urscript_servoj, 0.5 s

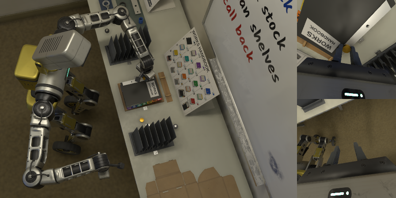R joints 84 86 -75 111 -87 99 6, 355 -414 247, 0 0 -100, 34 -94 0, 44. L joints 76 37 -95 89 79 -77 -74, 473 175 70, 0 0 -100, -79 61 0, 24. Torso joints 397. Base. Camera 501 -643 1916, 1 35 -94, 99 15 6
servoj([1.4731, 1.5030, -1.3173, 1.9440, -1.5197, 1.7206, 0.1016]) # right
rq_move(152) # right
servoj([1.3248, 0.6536, -1.6521, 1.5558, 1.3722, -1.3391, -1.2927]) # left
rq_move(200) # left
set_torso([0.397])
set_base([0.000, 0.000, 0.0000])

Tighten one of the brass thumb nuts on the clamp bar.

servoj([1.4726, 1.5040, -1.3178, 1.9445, -1.5197, 1.7195, 0.1010]) # right
servoj([1.3751, 0.6500, -1.7227, 1.5578, 1.4099, -1.2981, -2.4105]) # left
rq_move(255) # left
set_base([0.000, 0.000, 0.0001])
